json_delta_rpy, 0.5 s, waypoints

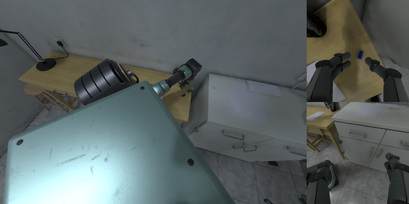R 497 -328 146, 37 70 -61, 90 -44 4, 126, tips 0 -75 146, 12 74 147, -12 74 147. L 541 370 83, 14 5 -99, 20 -98 -2, 34, tips 0 26 145, 12 -25 147, -12 -25 146. Camera 86 57 741, 25 44 -86, 87 -50 0

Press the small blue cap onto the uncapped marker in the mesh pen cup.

{"right": {"position": {"x": 0.0, "y": -0.1, "z": -0.1}, "rotation": {"roll": 0.0, "pitch": -0.1, "yaw": 0.0}}, "left": {"position": {"x": 0.6, "y": -10.8, "z": -21.7}, "rotation": {"roll": -2.9, "pitch": 7.7, "yaw": -2.9}, "thumb": {"thumb_x": 0.0, "thumb_y": -0.3, "thumb_z": -0.1}, "index": {"index_x": 0.0, "index_y": 0.4, "index_z": 0.1}, "middle": {"middle_x": 0.0, "middle_y": 0.3, "middle_z": 0.2}}}
